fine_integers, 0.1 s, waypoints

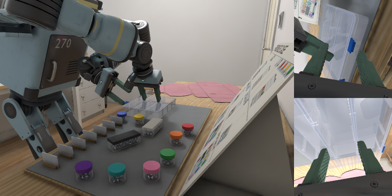R 490 -53 60, 8 50 -86, -99 15 0, 50. L 391 -82 65, 86 -14 -49, -48 8 -87, 50. Base. Camera 698 -790 265, -28 92 -26, 96 29 0
49050,-5294,5999,-17639,20417,4776,4986,39056,-8200,6502,-14632,17205,-10037,5017,0,0,0

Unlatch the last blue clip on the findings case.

48859,-5364,4605,-17824,20472,4724,5023,39473,-3068,5850,-14602,17164,-10008,5017,-18,26,1
